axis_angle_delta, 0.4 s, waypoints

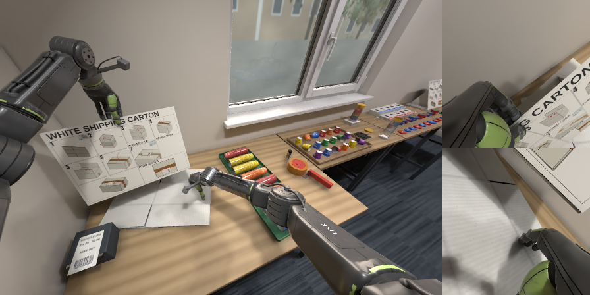R 593 82 19, 2 2 -100, 84 54 3, 96, tips 17 -16 120, 21 110 121, 5 114 121, -13 114 118, -28 112 97. L 629 332 410, -27 -9 -96, -91 -29 28, 0, tips 15 -38 123, 21 -50 125, 4 -50 125, -13 -48 122, -27 -48 109. Base. Head -5 38. Camera 110 -4 669, 79 -7 -61, -8 -100 0

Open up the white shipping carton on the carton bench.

right position: -1.5 -0.8 2.0; rotation: -0.48 0.22 0.85 1.1; thumb: -0.1 0.1 0.1; index: 0.0 -0.1 0.0; middle: -0.1 -0.1 0.1; ring: 0.0 -0.6 0.4; little: 0.0 -0.6 0.5
left position: 0.1 0.0 0.1; rotation: 0.35 0.93 0.00 0.1; thumb: 0.1 -3.1 -1.5; index: -0.2 2.5 -1.5; middle: 0.0 0.5 -0.3; ring: 0.1 0.4 -0.2; little: -0.1 -0.1 0.1
head: -0.1 0.0
